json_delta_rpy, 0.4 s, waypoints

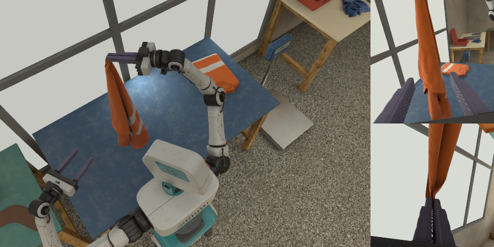R 537 -50 837, 72 68 -14, -69 73 0, 3. L 399 240 537, 44 -88 -17, -89 -45 0, 69. Base. Camera -229 217 1684, 37 -32 -87, -62 -79 3

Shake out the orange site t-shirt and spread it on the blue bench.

{"right": {"position": {"x": -1.1, "y": -36.0, "z": -1.0}, "rotation": {"roll": 1.0, "pitch": 1.2, "yaw": -0.6}, "grip": 0.00}, "left": {"position": {"x": 0.6, "y": 3.1, "z": -11.4}, "rotation": {"roll": 0.6, "pitch": 0.4, "yaw": 0.0}}, "base": {"forward": -0.2, "left": 0.0, "turn_left": 0.0}}
